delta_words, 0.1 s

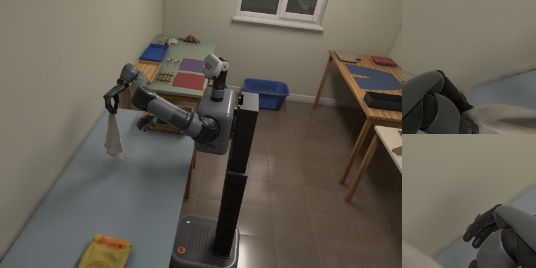R -250 1092 1597, -63 36 -68, -73 0 68, 44, tips 17 16 124, 26 77 125, 6 77 125, -15 77 121. L -375 898 1442, 12 92 -38, 81 13 57, 0, tips 15 -37 125, 24 -49 124, 6 -50 125, -13 -48 121. Base. Camera 2098, 5 57 82, 100 -9 0

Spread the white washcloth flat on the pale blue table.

R open 1t500500500i500500500m500500500r500500500 L right 0t507465484i498517492m500509495r500500500 B500500500
